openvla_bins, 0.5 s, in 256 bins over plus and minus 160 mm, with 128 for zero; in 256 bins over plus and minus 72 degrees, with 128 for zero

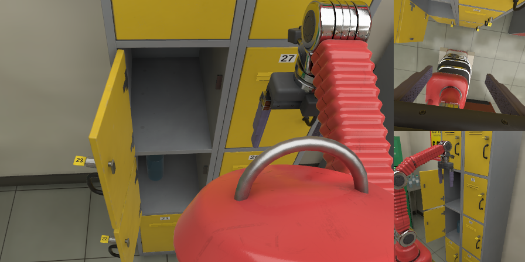R 181 16 763, -7 61 79, 99 -3 11, 116. Camera 1410, 7 -62 -78

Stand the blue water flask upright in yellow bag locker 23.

88 144 209 138 123 129 182
